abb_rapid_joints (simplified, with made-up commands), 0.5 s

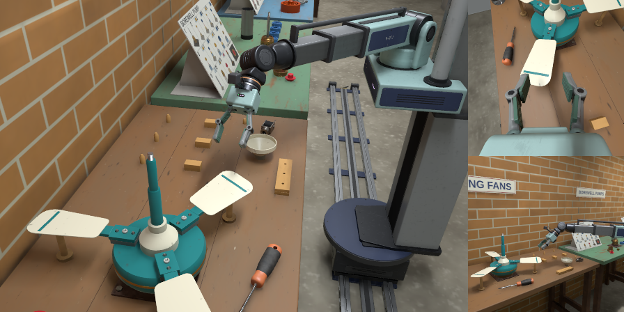R joints -47 93 130 130 30 -49 143, 584 698 1065, 19 76 -62, 96 -27 -3, 57. Torso joints 683. Base. Camera 463 1597 1601, 10 -83 -54, -99 -13 2
MoveAbsJ [-47.0,92.7,129.7,129.7,29.6,-49.0,142.9], v10, fine, tool0;
g_MoveTo 57.5;
Set_torso [683.0];
Set_base [0.0,0.0,0.0];

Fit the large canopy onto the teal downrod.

MoveAbsJ [-42.0,92.9,70.8,70.8,32.7,-55.9,137.1], v500, fine, tool0;
